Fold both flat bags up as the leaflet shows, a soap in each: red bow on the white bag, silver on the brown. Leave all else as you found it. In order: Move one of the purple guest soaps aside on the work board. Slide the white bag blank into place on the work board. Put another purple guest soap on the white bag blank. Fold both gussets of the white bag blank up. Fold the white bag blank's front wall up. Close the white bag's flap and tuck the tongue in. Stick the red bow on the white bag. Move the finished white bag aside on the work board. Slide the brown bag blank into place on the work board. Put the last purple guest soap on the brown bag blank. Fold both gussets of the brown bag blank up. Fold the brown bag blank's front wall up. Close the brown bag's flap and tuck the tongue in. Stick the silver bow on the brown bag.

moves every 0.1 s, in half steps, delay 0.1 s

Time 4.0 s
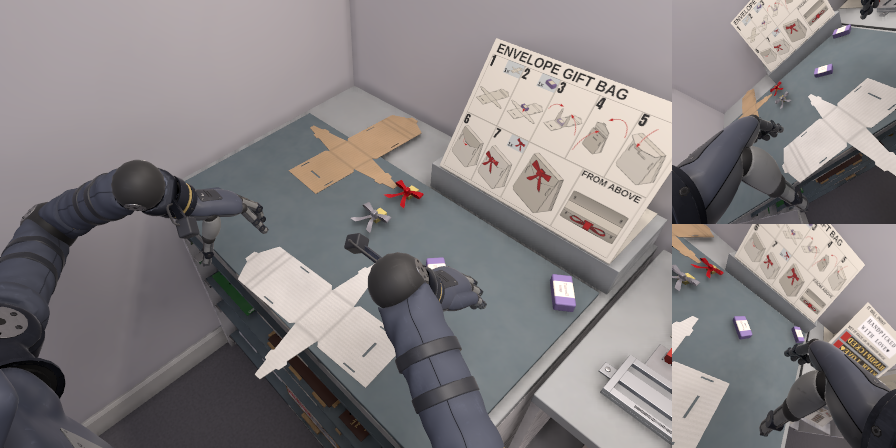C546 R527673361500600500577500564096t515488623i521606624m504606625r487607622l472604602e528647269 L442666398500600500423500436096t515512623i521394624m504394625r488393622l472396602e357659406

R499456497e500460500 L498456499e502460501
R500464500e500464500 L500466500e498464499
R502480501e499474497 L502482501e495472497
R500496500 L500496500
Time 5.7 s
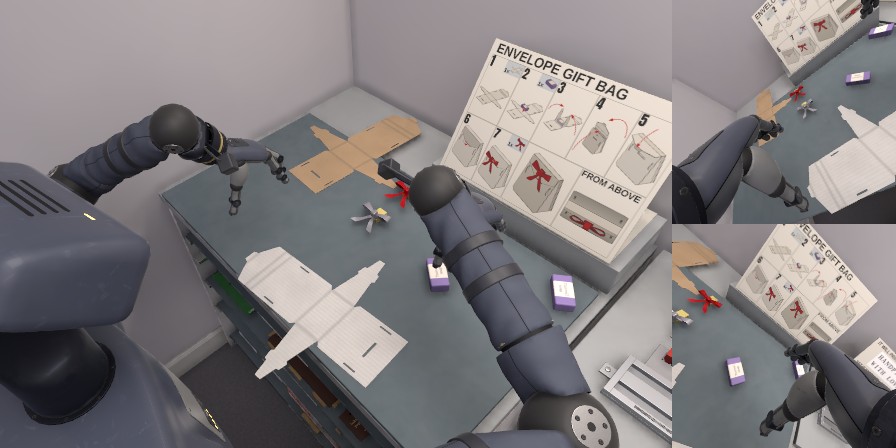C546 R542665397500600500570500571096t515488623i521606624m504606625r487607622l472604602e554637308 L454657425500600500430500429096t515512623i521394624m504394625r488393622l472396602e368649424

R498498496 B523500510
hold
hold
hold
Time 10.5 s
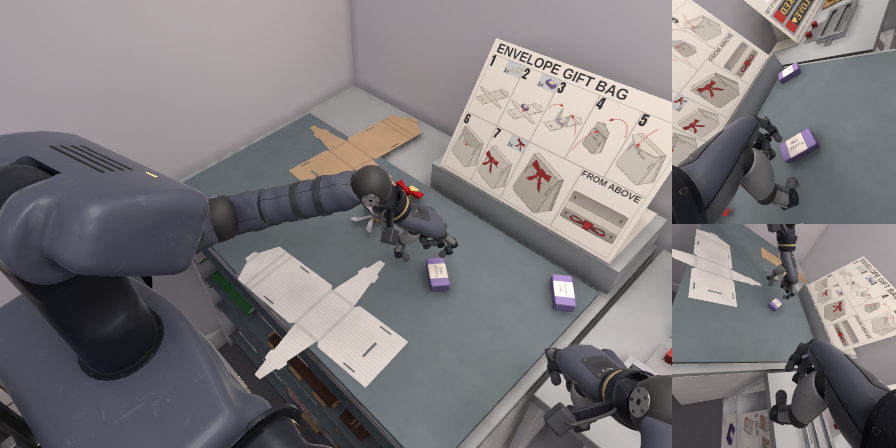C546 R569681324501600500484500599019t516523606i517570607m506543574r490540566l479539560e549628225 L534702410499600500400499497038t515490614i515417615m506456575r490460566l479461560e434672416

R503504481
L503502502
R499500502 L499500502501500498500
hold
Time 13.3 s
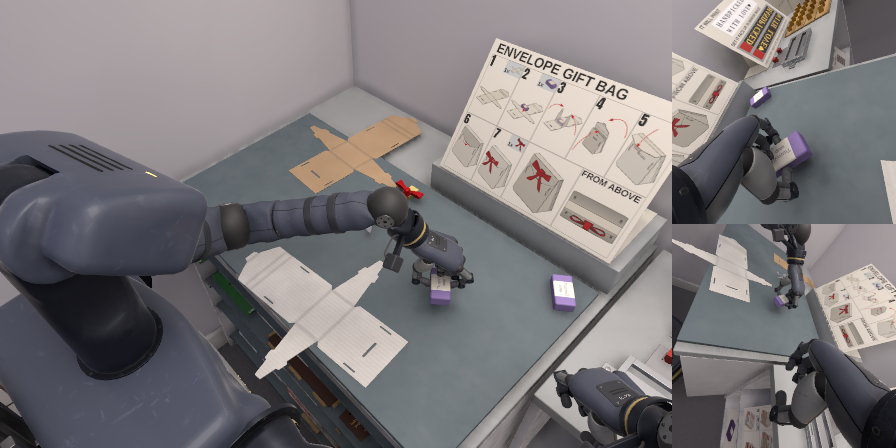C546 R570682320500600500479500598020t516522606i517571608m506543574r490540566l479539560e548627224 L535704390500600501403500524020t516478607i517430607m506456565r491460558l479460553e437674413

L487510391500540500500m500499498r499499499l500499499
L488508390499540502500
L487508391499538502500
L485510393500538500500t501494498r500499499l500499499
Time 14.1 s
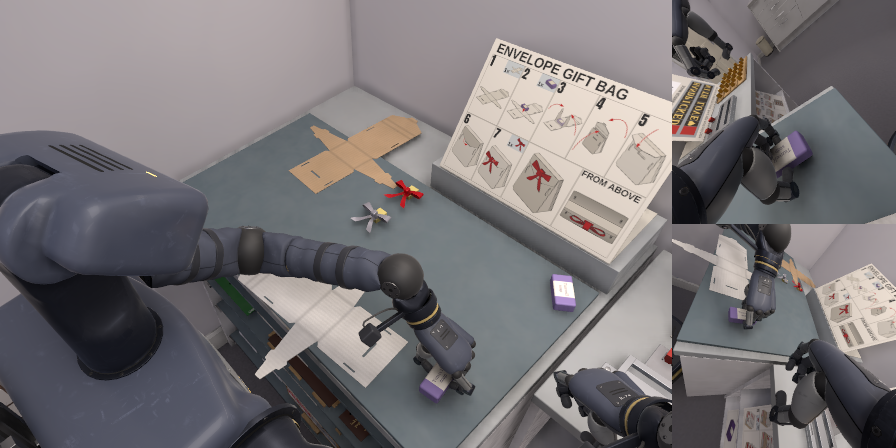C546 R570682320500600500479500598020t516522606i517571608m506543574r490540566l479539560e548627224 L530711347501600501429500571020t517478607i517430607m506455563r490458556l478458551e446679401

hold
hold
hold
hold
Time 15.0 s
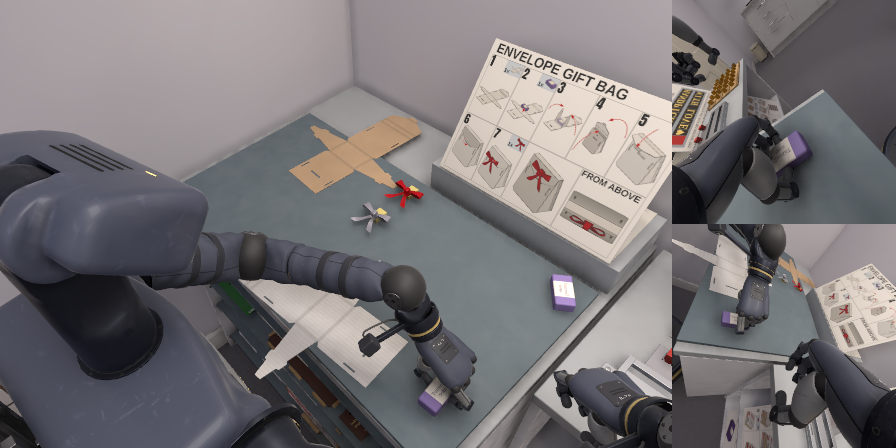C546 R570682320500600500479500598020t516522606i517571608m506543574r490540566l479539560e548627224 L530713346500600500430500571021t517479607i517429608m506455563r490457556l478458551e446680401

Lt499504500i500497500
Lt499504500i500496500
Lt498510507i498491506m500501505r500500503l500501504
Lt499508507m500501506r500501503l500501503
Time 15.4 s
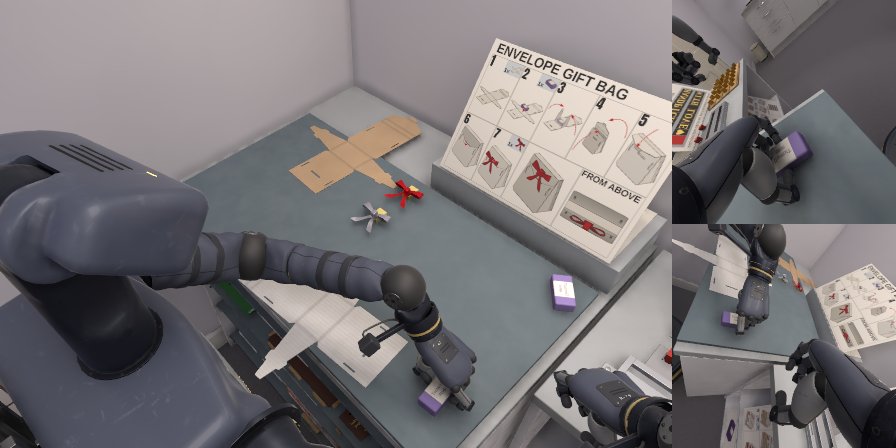C546 R570682320500600500479500598020t516522606i517571608m506543574r490540566l479539560e548627224 L530713346500600500430500571028t516483608i517425608m506455563r490458556l478458551e446680401

Lt499505505i499494506m500500506r500501507l501502506
Lt498501501i500497502m500500506l500501503
Lt498501501m500500505l500500503
Lm500500504r500500502l500500502
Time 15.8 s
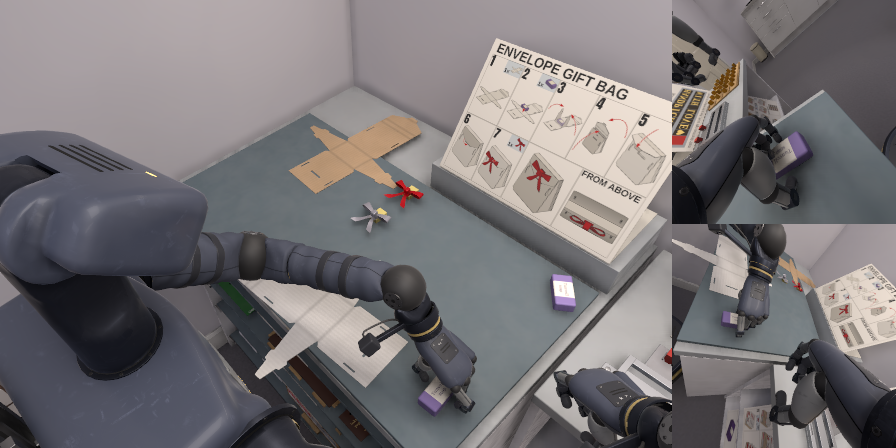C546 R570682320500600500479500598020t516522606i517571608m506543574r490540566l479539560e548627224 L530713346500600500430500571037t515489614i515417615m506456570r490460563l478461557e446679401

L500500500t500502500m500500502r500500502l501501502
L500490500l501500501
R496502507500498500500 L500476500t501502500l500500501
R474510540499492502500 L500456500t501500500l500500501
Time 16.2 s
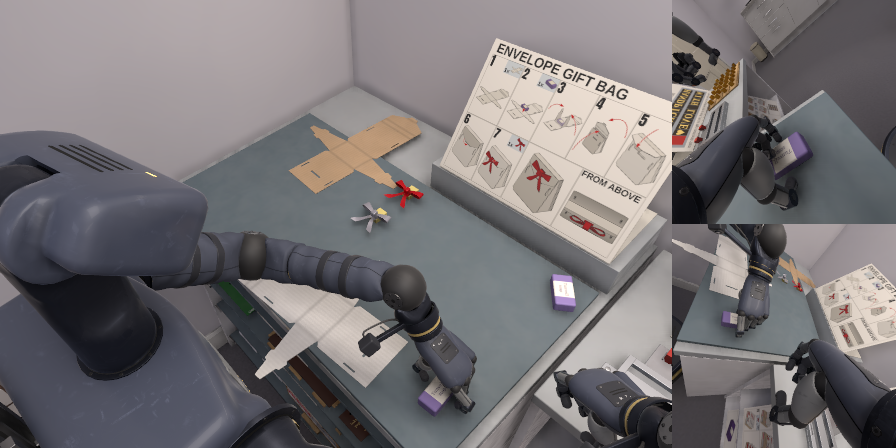C546 R570682320500600500479500598020t516522606i517571608m506543574r490540566l479539560e548627224 L530711346500600500430500571039t514490614i515416615m506456574r490460565l479461559e447679401

R449520576499486502500 L496446507t501496496i501504494
R437526598498484499500 L470458540500492500500t502487492i502512493
R435526601498484499500e545548581 L440474578500482500500t501493497i500503499
R433524600500484500500 L424482596500478500500t499499500i499501501m500500499r500500499l500500499
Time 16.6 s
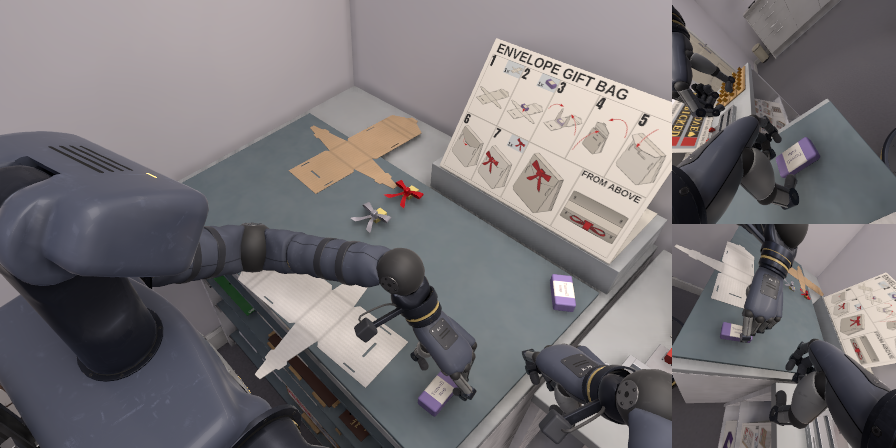C546 R560687336500600500469500595020t516522606i517571608m506543574r490540566l479539560e557637239 L526702351500600500427500568026t516482609i517425609m506456574r490460566l479461560e441677408

R433524597501484498500 L421482597500480500500t500498498i500502498m500500501r500500501l501500500
R434526595501484498500 L425484594500480500500t501495497i500501496m500500501r500500501
R437526595502484501500 L426484593499480502500t501500498i501501498
R437526598502484501500 L425484594499480502500t500499499i500501499
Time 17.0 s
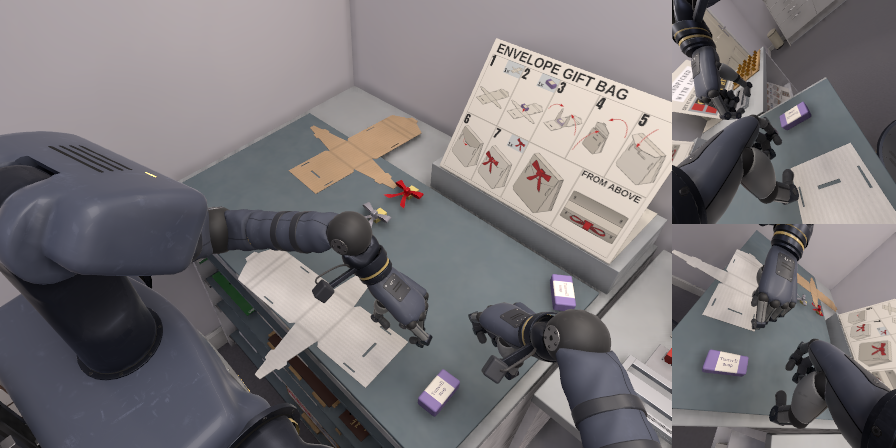C546 R546692357500600499458501591020t516522606i517571608m506543574r490540566l479539560e563647260 L510698372501600500417501556023t516479607i516425608m506456575r490460566l479461560e420676419

R436526599500484500500 L425484594501480503500t500500499i501504499m500500499r500500499l500500499
R434526598500484500500e496528617 L425484594502478501500t500497499i501506499m500500497r500500497l500500498
R436526596501482498500 L425484594500478500500t501495499i501506499l500500497
R437526595501482498500 L426482593499480502500t501500500i499500500m500500501r500500501l500500501
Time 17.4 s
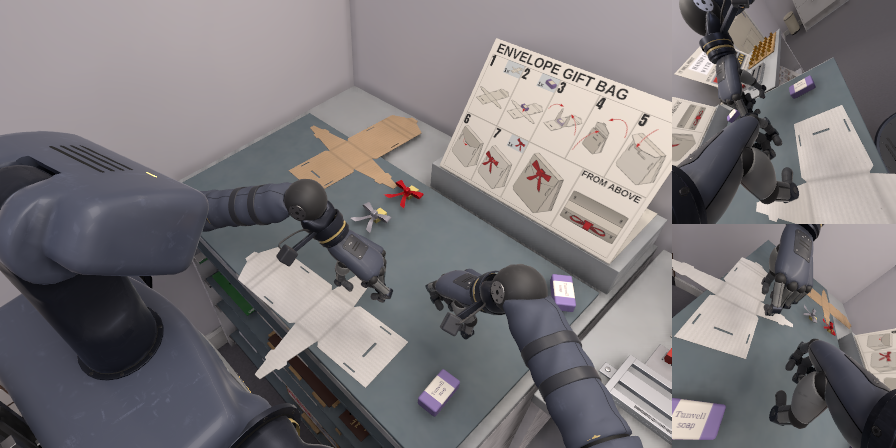C546 R534697375499600499448501586020t516522606i517571608m506543574r490540566l479539560e564652279 L496695390501600501410500544021t516479606i517429607m506456574r490460565l479461559e403672424

R437524595502484501500 L426482593499480502500t500500501i499498501
R437524598502484501500 L425482594500480500500
R437526598501484498500 L425484594500480500500e404444498
R436526596501484498500 L425484594500480500500
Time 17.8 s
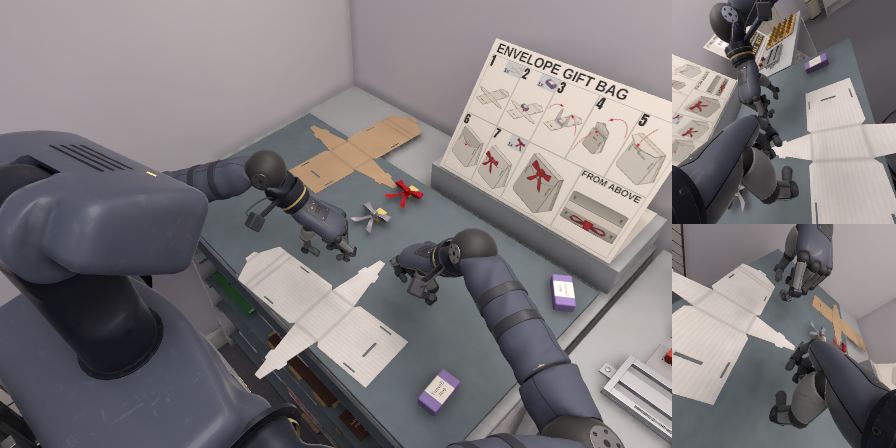C546 R521703396499600499438500578020t516522606i517571608m506543574r490540566l479539560e558657303 L480691410501600500405501530019t517477607i517429607m506456574r490460566l479461559e381663425

R439526591503484499500e442504598 L427484591502480501500
R450520575502488501500 L441486574502482501500
R465514554502492501500 L459490552499488502500
R484508528503496499500 L480494528499494502500
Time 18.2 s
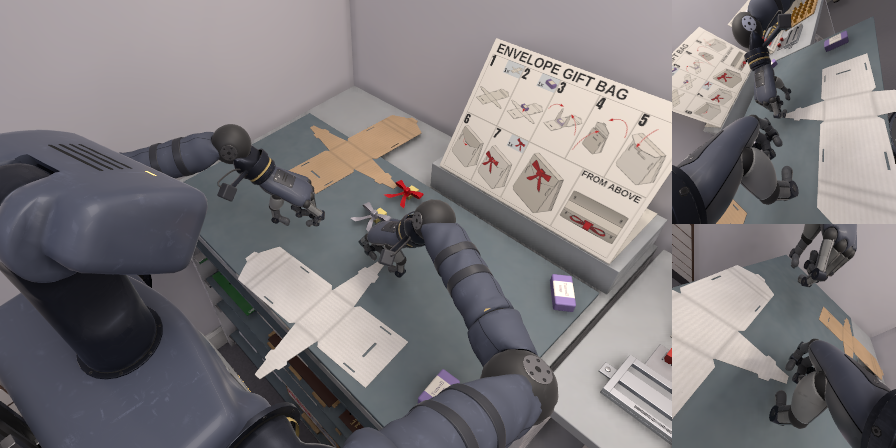C546 R507709417499600498429501570020t516522606i517571608m506543574r490540566l479539560e543659327 L464688430501600501401501515019t516477607i517429608m506456574r490460566l479461560e363650423

R496502509
hold
R501498498500500500500
hold
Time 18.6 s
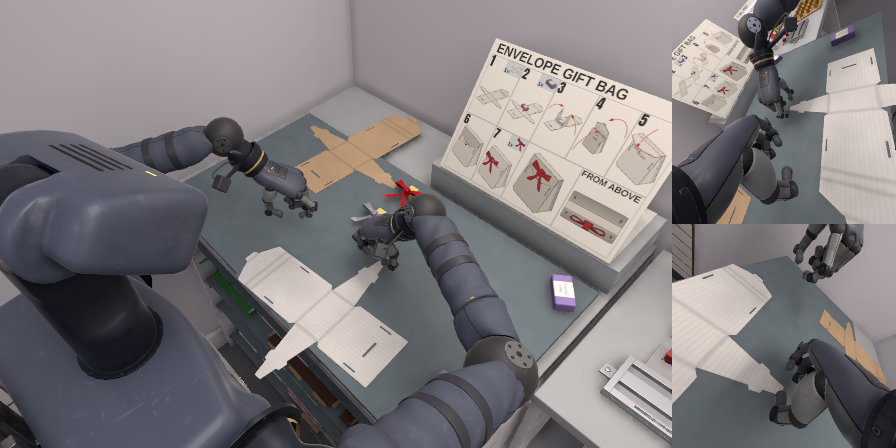C546 R506709419500600500428500569020t516522606i517571608m506543574r490540566l479539560e542659328 L463687432500600500401500513019t516477607i517429608m506456574r490460566l479461560e362649423

hold
R500518500
R499534497502500501500
R499536497
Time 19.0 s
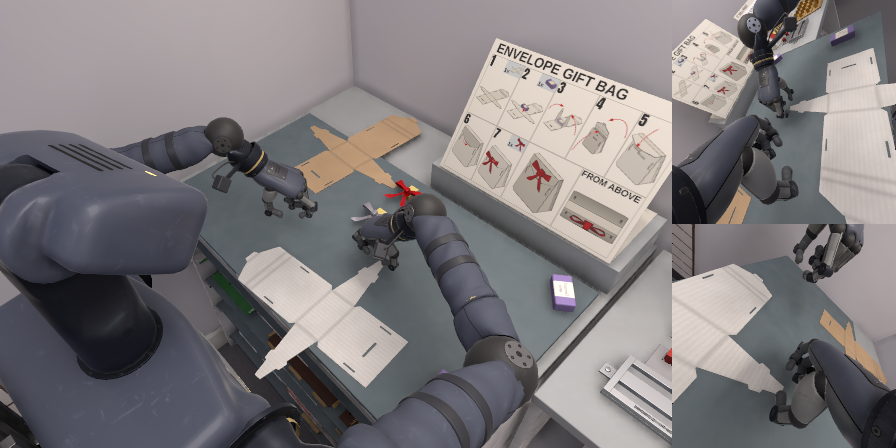C546 R506712419500600499428500569020t516522606i517571608m506543574r490540566l479539560e542661327 L463687432500600500401500513019t516477607i517429608m506456574r490460566l479461560e362649423

R501526498
hold
hold
R501510498t501508501i501492501
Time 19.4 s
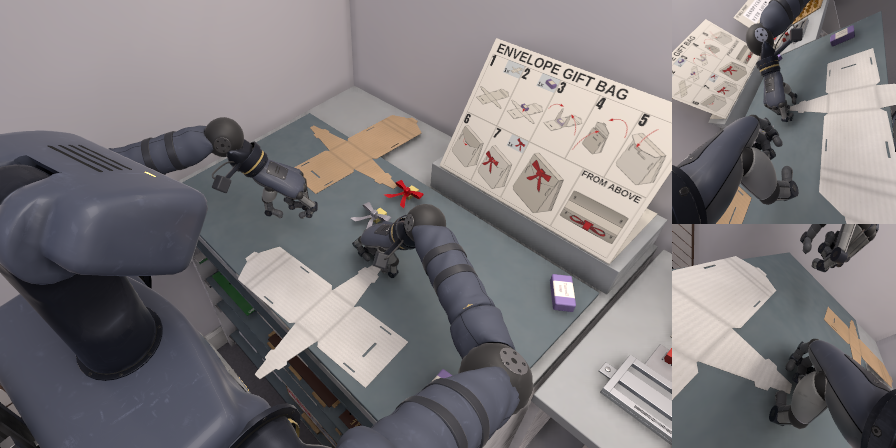C546 R506715419499600500428499569020t516522606i517571607m506543574r490540566l479539560e541662327 L463687432500600500401500513019t516477607i517429608m506456574r490460566l479461560e362649423

Rt501511501i501489501
Ri501489501
Rt501509500i501495500
Ri500497500
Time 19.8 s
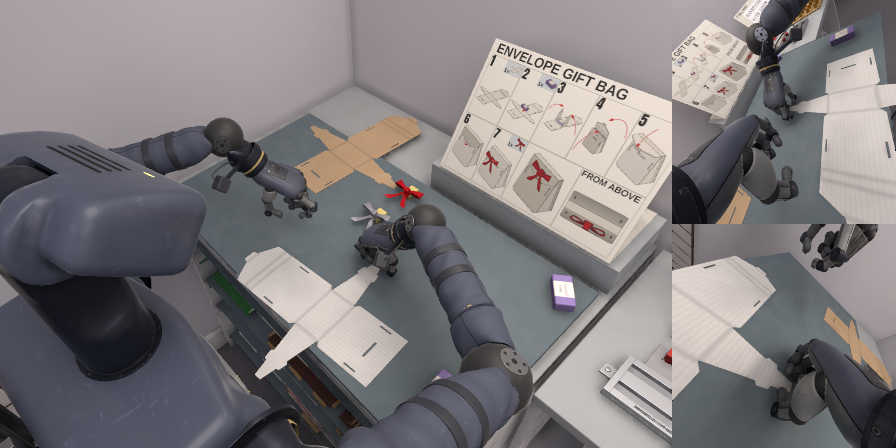C546 R506715419499600500428499569009t517529607i518561608m506543574r490540566l479539560e541662327 L463687432500600500401500514019t516477607i517429608m506456574r490460566l479461560e362649423

Rt500497499i500498499
Rt501499498i501495498m500500497r500500498l500500498
Rt500501498i501494497r500500497l501500497
Ri501496499m500500497r500500497
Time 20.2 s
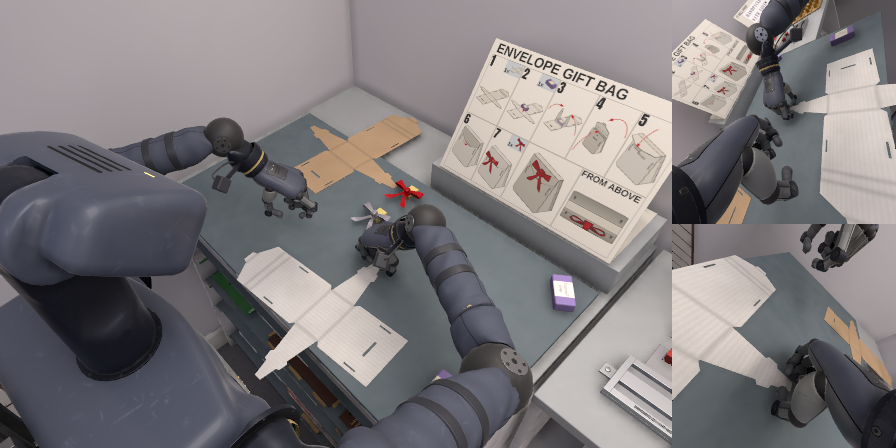C546 R506715419499600500428499569009t517528605i518560606m506543572r490540565l479539558e541662327 L463687432500600500401500513019t516477607i517429608m506456574r490460566l479461560e362649423

Rt501504499i501494499m500500497r500500497l501501497 L500500500
Rt501504499m500500497r500500497
hold
Rt500504498i501493497m500500497r500500497l500500498
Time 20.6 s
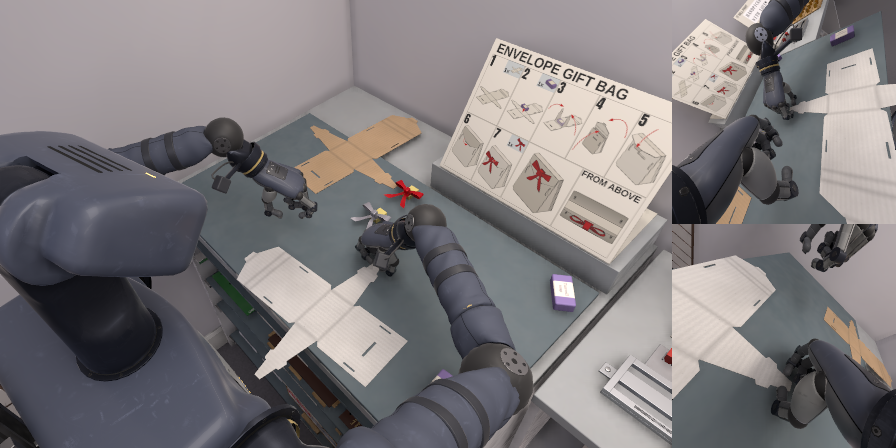C546 R506715419499600500428499569008t517529607i518561608m506543568r491540561l479540555e541662327 L463687432500600500401500513019t516477607i517429608m506456574r490460566l479461560e362649423

hold
Ri501492497m500500497r500501497l500500498
L501502503
Rm500501498l500501498
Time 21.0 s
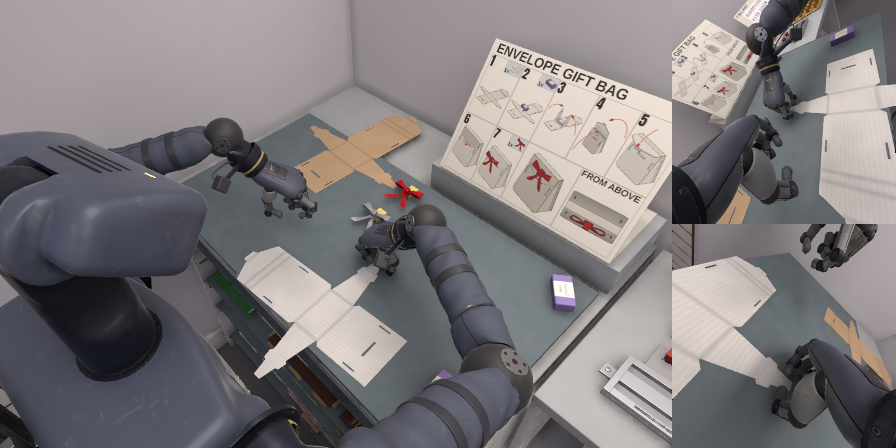C546 R506715419499600500428499569008t517530607i518561608m506544565r491541557l479540552e541662327 L463687432500600500401500513019t516477607i517429608m506456574r490460566l479461560e362649423

Rm500501498r499501499
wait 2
R498494499r500501499
R500478496
R510472488500510500500t500502498i501493497m500501500r500502499l500501500
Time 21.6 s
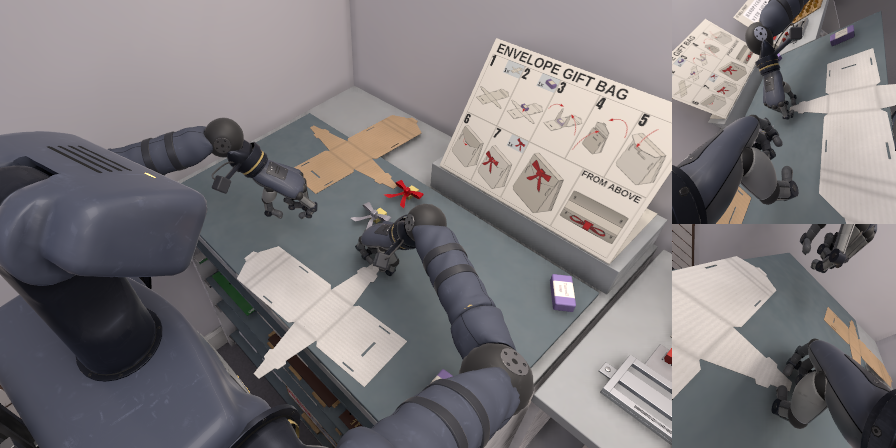C546 R506714418499600500428500569008t517530607i518561608m506544563r490542557l478541551e541662327 L463687432500600500401500513019t516477607i517429608m506456574r490460566l479461560e362649423

R522476474500520500500t500500498i501495497r500501500
R531486451500532500500t500499498i501495498m500500502r500500501l500500501 L501498498
R533492433500540500500r500499502l501499502e554494423
R530498424500544500500t500502498i501496498m500499502
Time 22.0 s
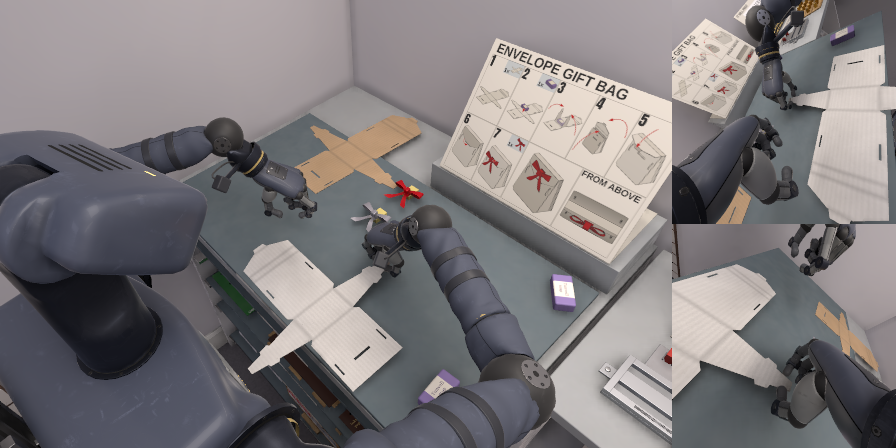C546 R510709413500600500438500578009t517528607i518560608m506545563r490543556l478542551e548661319 L463687432500600500401500513019t516477607i517429608m506456574r490460566l479461560e362649423

R525496424500544500500i501496498
R525500424499544502500t500504498i501495497m500500499r500501499l500500499
R529500426499544502500i501494497
R528502423499544502500t499504498m500501498r500501498
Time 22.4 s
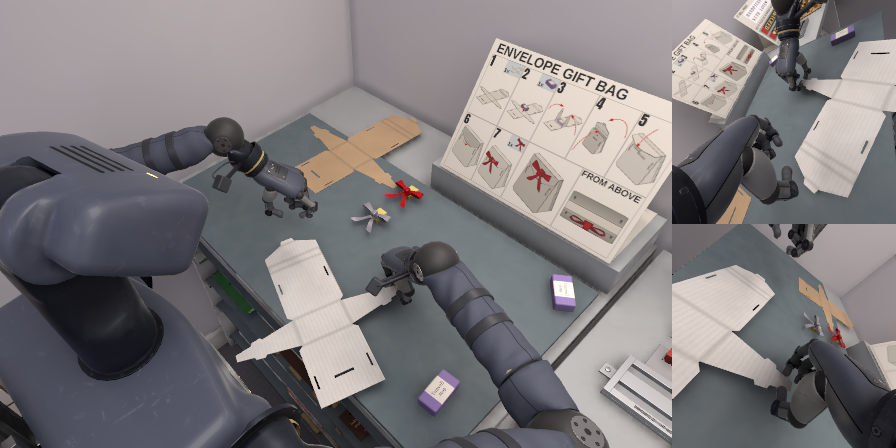C546 R516709397500600501466499594009t518529607i518560608m506544565r490542558l479541553e557661301 L463687432500600500401500513019t516477607i517429608m506456574r490460566l479461560e362650423

R527502417497544501500i501493496l500501499
R523500413498544499500
R519500412498544499500
R518500421500544500500
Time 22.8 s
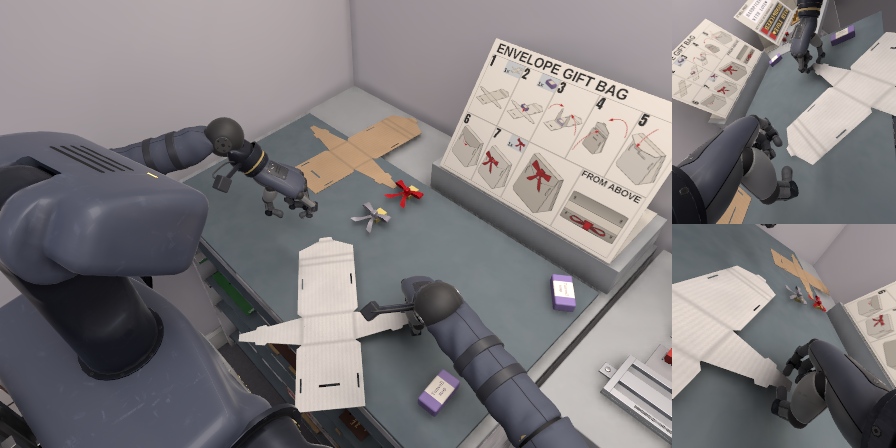C546 R522709377500600501502499600008t517530607i518560608m506545563r490543556l478542551e559663279 L463687432500600500401500513019t516477607i517429608m506456574r490460566l479461560e362650423

R516500434499544502500
R513502454497546501500
R508504472497546501500
R504512491498544499500e486524517
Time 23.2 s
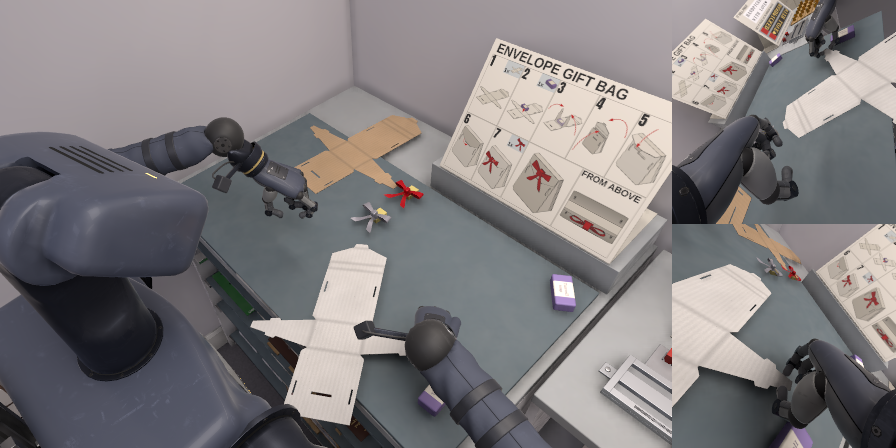C546 R525709364499600501535500594009t516530607i518561608m506545563r490543556l478542551e558666271 L463687432500600500401500513019t516477607i517429608m506456574r490460566l479461560e362650423

R501522503498542499500e485530531
R499526509498536499500t502505498
R501522510500526500500i500499500
R500510507500514500500t501499501i499504502m500500502r500499502l500499501
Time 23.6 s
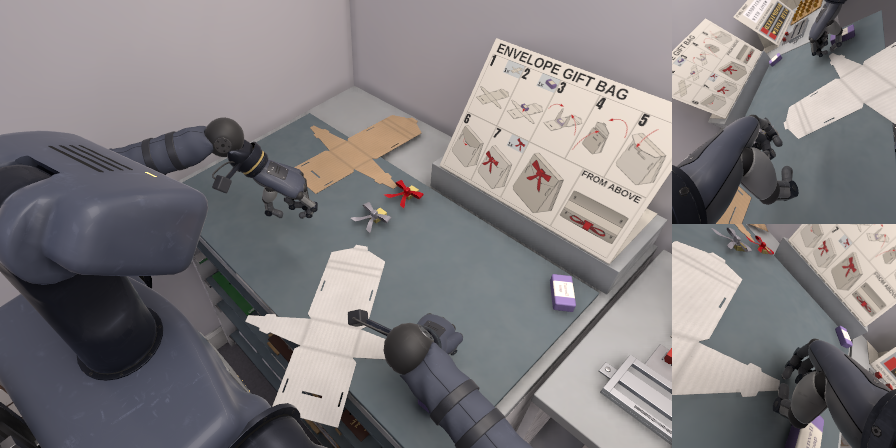C546 R525713364500600500558500581002t517533605i519554605m506545563r490543556l478542551e555671276 L463688432500600500401500513019t516477607i517429608m506456574r490460566l479461560e362650423

Rt499491502i498513503m500499503r500498506l501497503
R500500500t499487502i498516502m500499509r500498505l500499505
Rt499490502i498514501m500500506r500499507l500499504
Rt500494500m500500506
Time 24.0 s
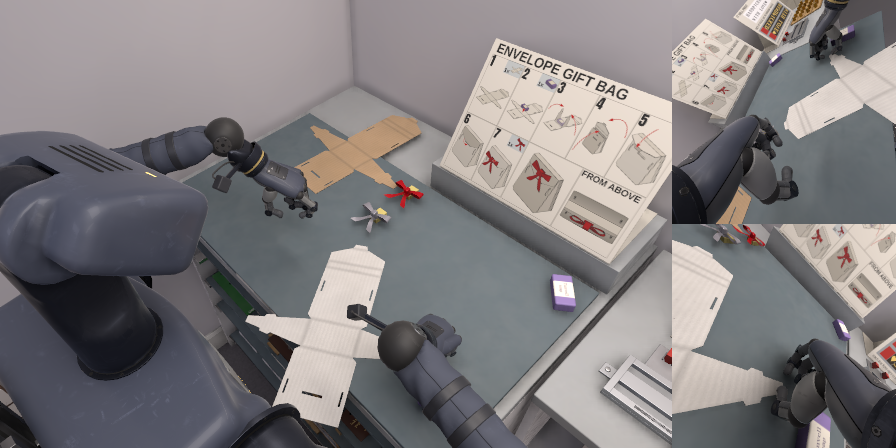C546 R525714365499600500563500578013t517526607i518565607m506544567r490541561l478540554e554673277 L463687432500600500401500513019t516477607i517429608m506456574r490460566l479461560e362649423

Rm500499504r500499503l500500502
Rm500499503r500500501
Rl501500502
Rl501499502
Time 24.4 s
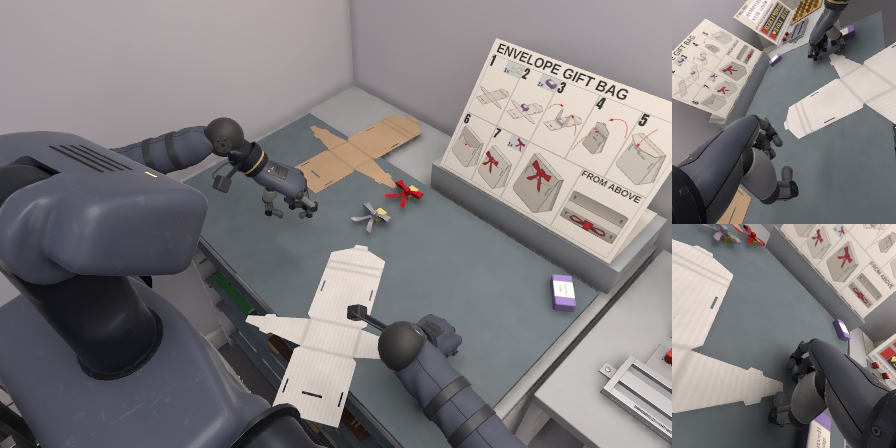C546 R525714365500600500563500578023t517521607i516573608m506543574r490540566l479539559e554673277 L463687432500600500401500513019t516477607i517429608m506456574r490460566l479461560e362649423

Rt499500500
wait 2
R494482498500486500500t500502500i500498500
R487466499500470500500t501504499i501496499m500500498r500500498l500500499
R482468498500460500500t500502500i500499500m500501500r499500500l500500501
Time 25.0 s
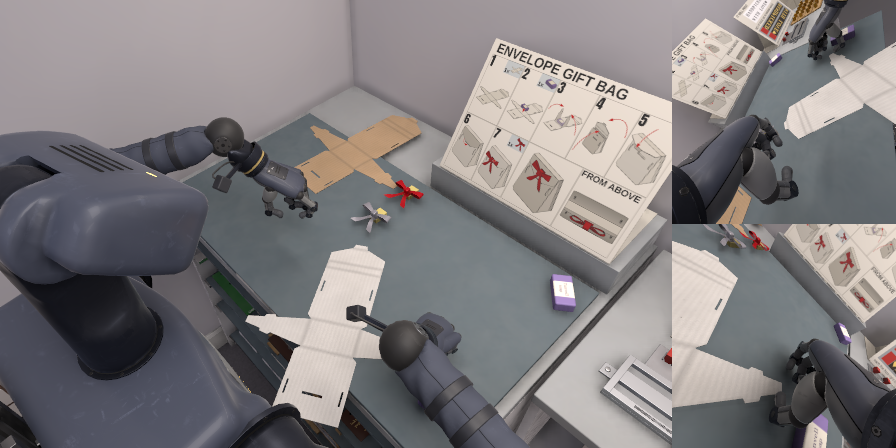C546 R524711365500600500555500584020t517523606i517571607m506543574r490540565l479539559e556670276 L463687432500600500401500513019t516477607i517429608m506456574r490460566l479461560e362649423

R482482498500456500500m500500501r500500501l500500501
R485490497500462500500m500500501
R489492498500472500500
R494496498500486500500
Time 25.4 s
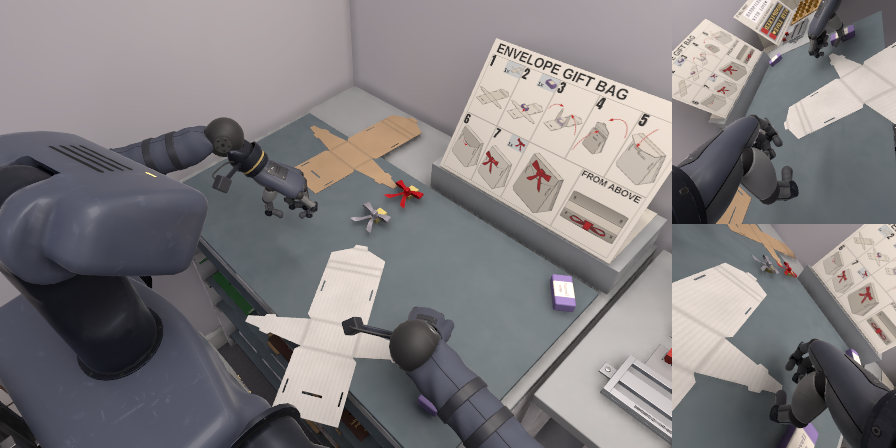C546 R521708365500600500530500595019t516523607i517571608m506544574r490540566l479539560e558666273 L463687432500600500401500513019t516477607i517429608m506456574r490460566l479461560e362650423

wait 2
R500500500500500500500
R500502500
R502518501
R502534501e496506495
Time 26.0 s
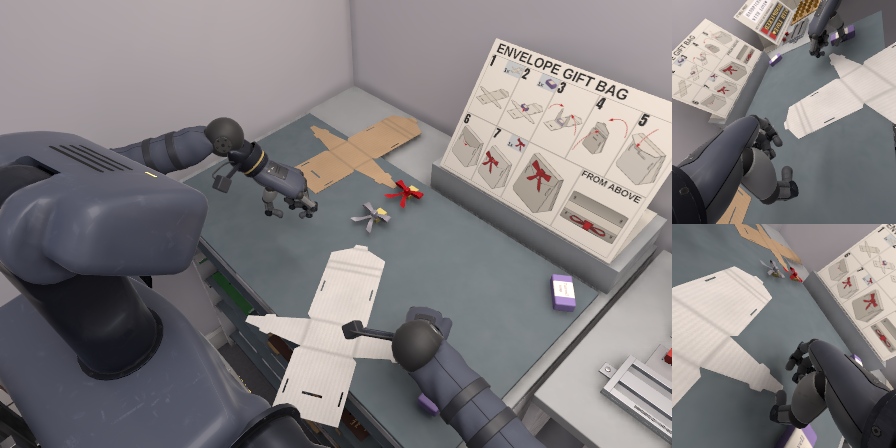C546 R521708365500600500528500596019t516523607i517571608m506544574r490540566l479539560e558666273 L463687432500600500401500513019t516477607i517429608m506456574r490460566l479461560e362649423

R500536500
R500526500
R500514500
hold
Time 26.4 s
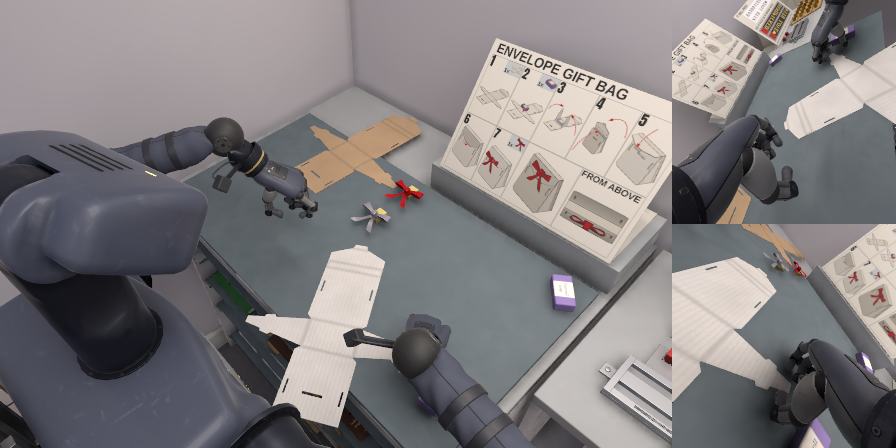C546 R521714365500600500528500596019t516523607i517571608m506544574r490540566l479539560e557667272 L463687432500600500401500513019t516477607i517429608m506456574r490460566l479461560e362649423

hold
Rt501504500i500496500
Rt501512500i501488501
hold
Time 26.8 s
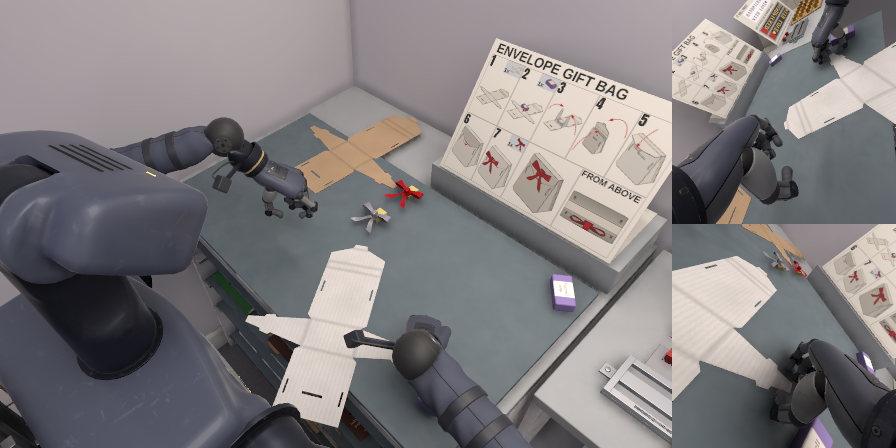C546 R521715365500600500528500596016t517525607i517569607m506544574r490540566l479539560e557667272 L463687432500600500401500513019t516477607i517429608m506456574r490460566l479461560e362649423

Rt500500499i500500499
Rt500500498i500499498m500500498r500500498l500500498
Rt501503497i501496497m500500497r500500497l501500497
Rm500500497
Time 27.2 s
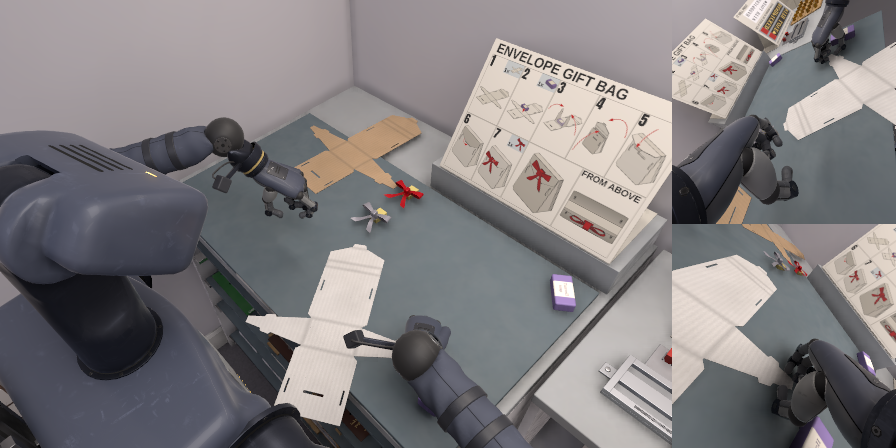C546 R521715365500600500528500596008t517531605i518564607m506544572r490541564l479539558e557667272 L463687432500600500401500513019t516477607i517429608m506456574r490460566l479461560e362649423

Rt501505499i501495499m500500497r500500497l501501497
Rt500503499i500496499m500500497r500500497
Rt500502500i500498500m500500497l500500498
Rm500500497r499500497l500500498
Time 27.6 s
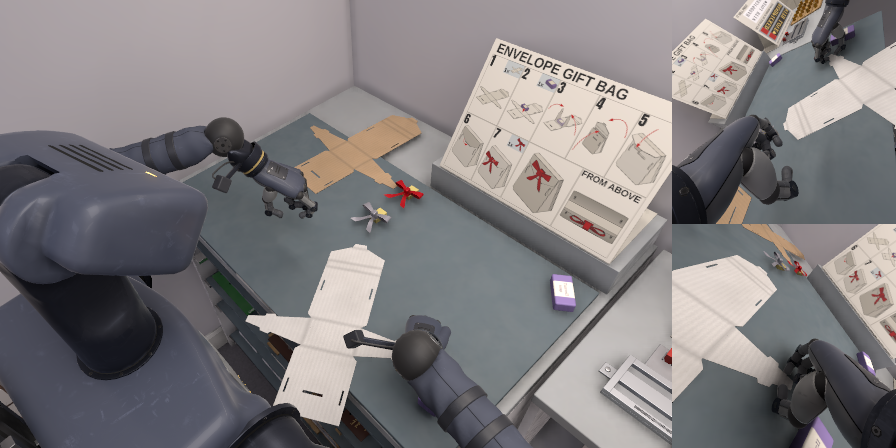C546 R521715365500600500528500596007t517531606i518563607m506544569r491540561l479540555e557667272 L463687432500600500401500513019t516477607i517429608m506456574r490460566l479461560e362649423

Rr499501498
Rt500503499i500497499l500501499
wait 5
R500488500 L499500497
R501476498
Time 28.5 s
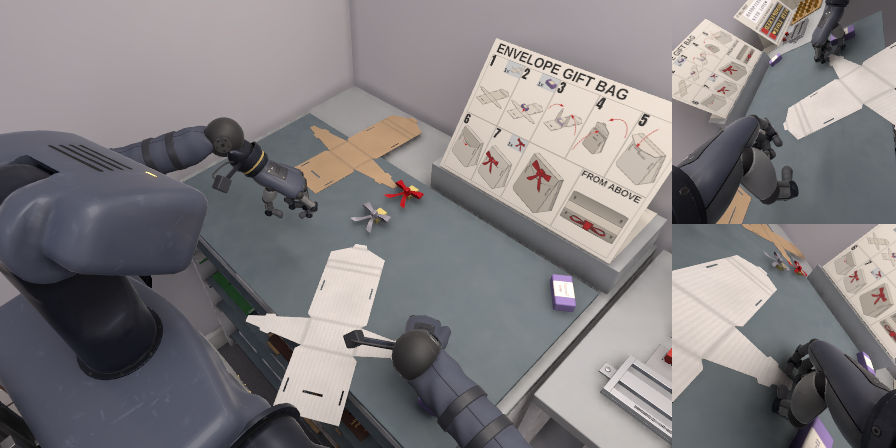C546 R521715365500600500528500596007t517531606i518563607m506544567r490541559l479541553e557667272 L463687432500600500401500513019t516477607i517429608m506456574r490460566l479461560e362649423

R505472496500506500500 L500498500
R510478492500516500500
R515486491500526500500
R519496493500532500500
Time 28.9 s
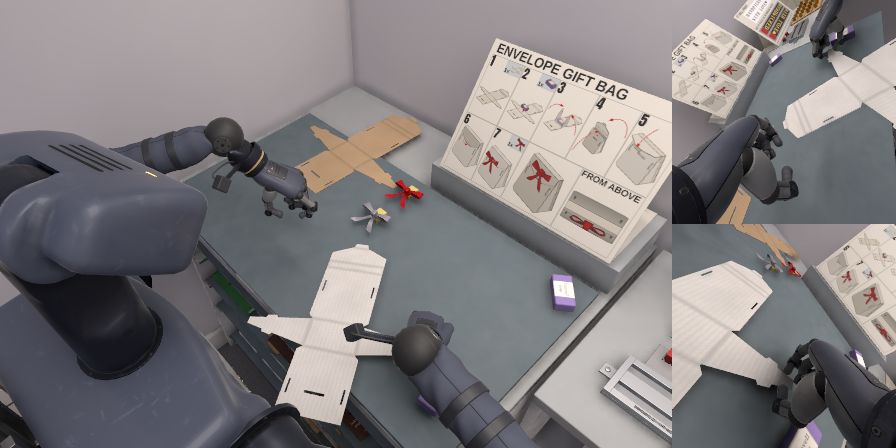C546 R522710364500600500533500594007t517531606i518563608m506544567r490541559l479541553e558666272 L463687432500600500401500513019t516477607i517429608m506456574r490460566l479461560e362649423

R515502503500536500500
R510508511500536500500t501504498
R507522512500528500500t502505498i501495498m500501499r500501499
R505530508498520499500t502504498i501496498l500500499e489518517
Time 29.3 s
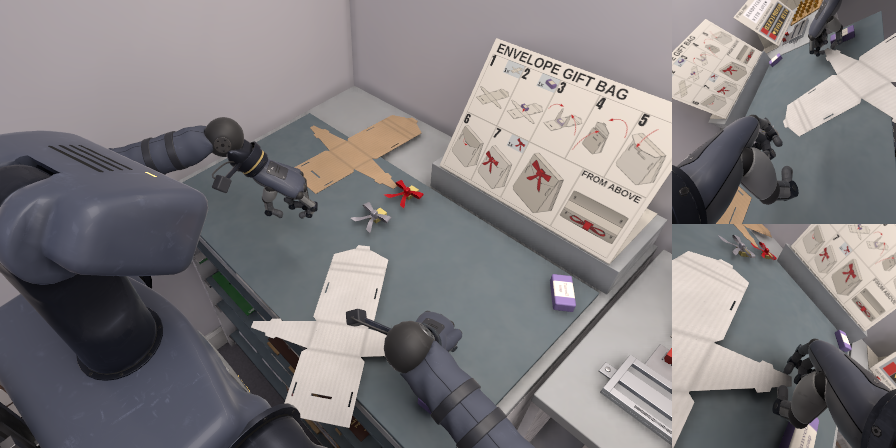C546 R525710364500600500555500583009t516530607i518564608m506544567r490541559l479541553e556670275 L463687432500600500401500513019t516477607i517429608m506456574r490460566l479461560e362649423

R503524502498510499500t499500500i500501500m500499500l500500499e495508508
Rt498497501i499503501m500499501r500499501l500500501
Rt498495501i499504501r500499501l500500501
Rt499490500i499509500m500500503r500499502l500500502
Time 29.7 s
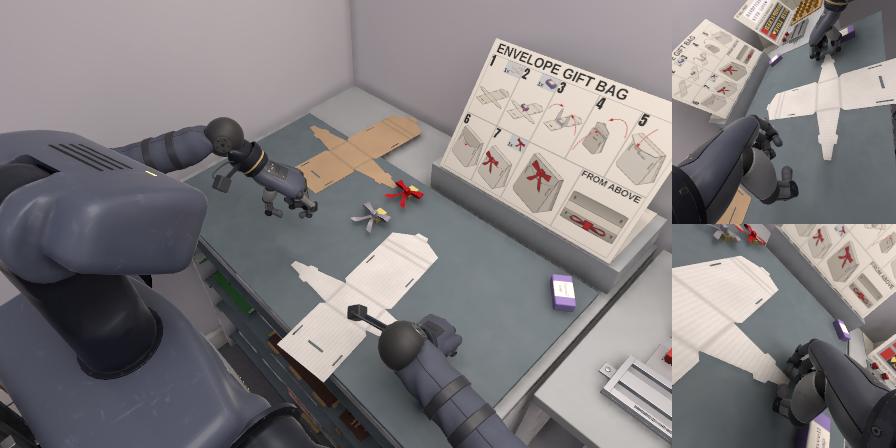C546 R526714365500600500563500578007t517532606i518563607m506543566r490542559l478541553e554672277 L463687432500600500401500513019t516477607i517429608m506456574r490460566l479461560e362649423

Rt500491501i499509500m500500505r500499504
Ri499506500m500500505r500499504l500500502
Rt501497500m500500504r500500504
Rm500500503r500500502l500500502
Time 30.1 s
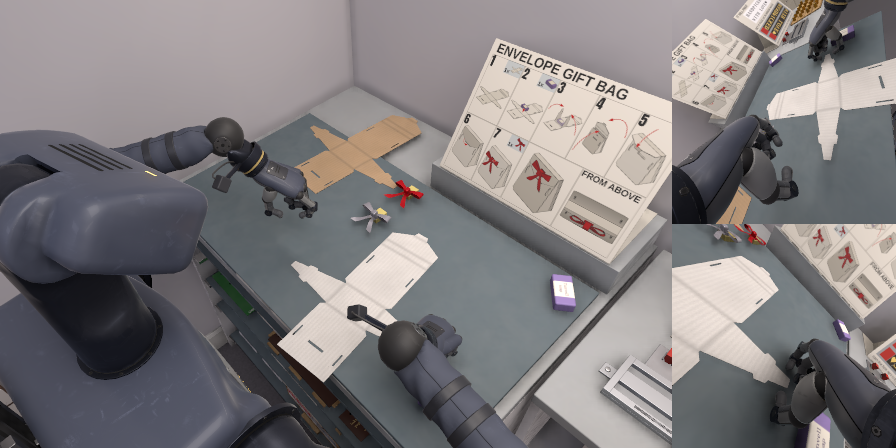C546 R526714365500600500563500578022t516521607i516573608m506543572r490540563l478541556e554672277 L463687432500600500401500513019t516477607i517429608m506456574r490460566l479461560e362649423

Rr500500502
Rl500500502
Rr500500501
Rl501499502
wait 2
R500470500 L500518488500476500500
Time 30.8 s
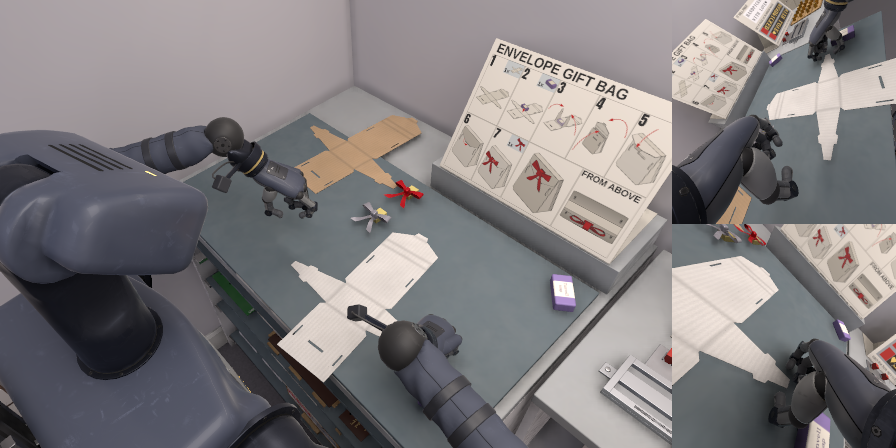C546 R526714365500600500563500578023t517520607i516573608m506543574r490540566l479540559e554672277 L463687432500600500401500513019t516477607i517429608m506456574r490460566l479461560e362649423

R505444503t499497500i499504500 L501536479500452500500
R540444516500492500500t498490507i498512510 L502542475500442500500
R579460532500484500500t499486514i499516517 L502542475501440498500
R602470542500482500500t499478516i500522514 L505542474498440499500
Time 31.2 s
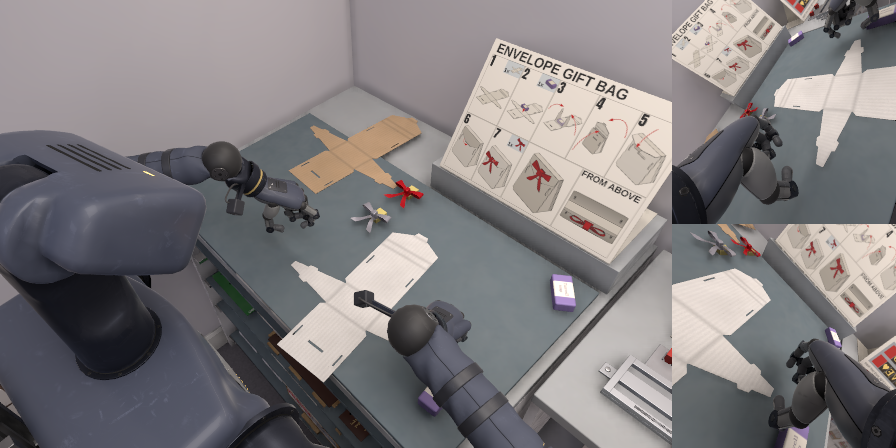C546 R531705367500600500560500580034t516514611i515582616m506543574r490540566l479540559e556669278 L463694428500600500402500480019t516477607i517429608m506456574r490460566l479461560e360650421

R603474543500482500500t499482510i501514506e523456491 L505542474498440499500
R603478543500480500500t501489503i500507500e519460496 L503542476500440500500
R603482543502480501500t500496500e514468504 L502540478500444500500
R605486544502480501500 L503532481500454500500
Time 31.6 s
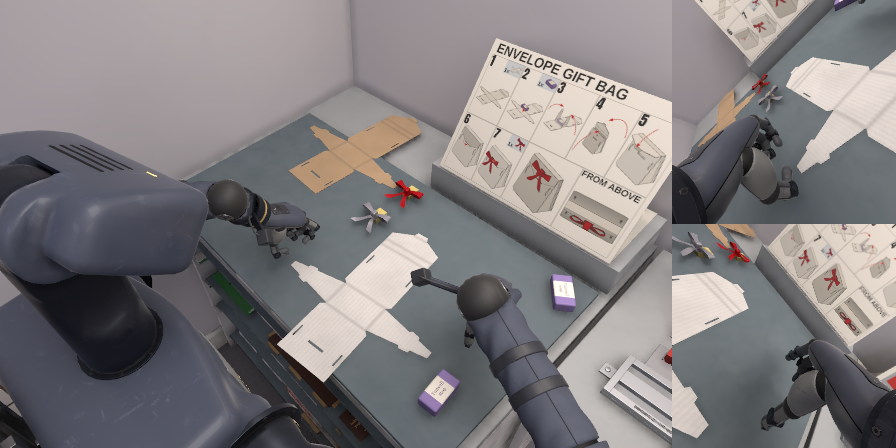C546 R556699378500600499546501589064t516493625i515601625m506543574r490540566l479540559e562658277 L463704422501600499423500437019t516477607i517429608m506456574r490460566l479461560e364662418

R606490542501480498500 L501524487502466501500
R605496544501480498500 L501514491502480501500
R603502543501480498500
R603506543503480499500
